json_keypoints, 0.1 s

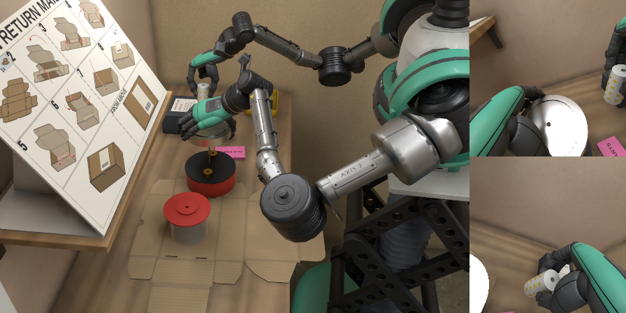R 558 -155 204, 2 9 -100, 98 -20 1, 23, tips 14 26 125, 25 64 126, 6 64 125, -10 43 56, -22 42 51. L 508 -19 181, 13 -34 -93, -97 -24 -4, 96, tips 15 18 119, 21 -111 121, 4 -110 124, -13 -105 121, -28 -104 103. Base. Camera 238 883 839, 17 -76 -62, -98 -22 0
{"right": {"points": [554.6, -165.4, 323.6, 536.4, -150.9, 204.0, 578.8, -159.3, 204.3], "thumb": [13.6, 25.5, 124.5], "index": [24.6, 63.5, 125.5], "middle": [6.1, 63.9, 125.0], "ring": [-10.1, 42.7, 55.9], "little": [-22.0, 41.7, 50.7]}, "left": {"points": [492.9, 22.6, 292.3, 452.1, -32.9, 178.1, 564.5, -4.7, 183.2], "thumb": [14.9, 18.3, 119.0], "index": [21.2, -110.7, 121.1], "middle": [3.8, -109.7, 123.9], "ring": [-12.5, -104.9, 121.4], "little": [-28.4, -103.5, 102.7]}, "base": [0.0, 0.0, 0.000]}

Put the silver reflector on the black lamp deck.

{"right": {"points": [554.5, -165.3, 323.8, 543.5, -152.2, 204.2, 571.5, -157.7, 204.4], "thumb": [15.6, 39.9, 121.4], "index": [22.7, 53.3, 122.5], "middle": [5.9, 58.9, 122.8], "ring": [-10.6, 42.2, 56.4], "little": [-21.4, 42.1, 51.3]}, "left": {"points": [491.4, 23.2, 288.4, 450.6, -32.2, 174.2, 563.0, -4.0, 179.4], "thumb": [13.6, 11.6, 120.6], "index": [21.2, -101.6, 123.9], "middle": [3.9, -104.1, 124.2], "ring": [-12.3, -100.8, 122.3], "little": [-28.4, -102.9, 103.4]}}
